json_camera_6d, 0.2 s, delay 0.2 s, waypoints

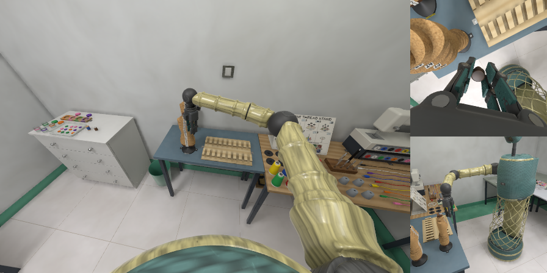R -85 -48 908, -1 76 64, 59 52 -61, 25. Base. Head -10 40. Camera 823, 0 -77 -64
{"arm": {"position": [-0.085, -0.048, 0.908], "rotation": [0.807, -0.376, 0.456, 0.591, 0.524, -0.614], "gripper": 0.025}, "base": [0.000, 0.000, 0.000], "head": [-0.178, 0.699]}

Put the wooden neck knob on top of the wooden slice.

{"arm": {"position": [-0.103, -0.141, 0.876], "rotation": [0.294, -0.615, 0.732, 0.956, 0.191, -0.223], "gripper": 0.000}, "base": [0.000, 0.000, 0.000], "head": [-0.178, 0.699]}
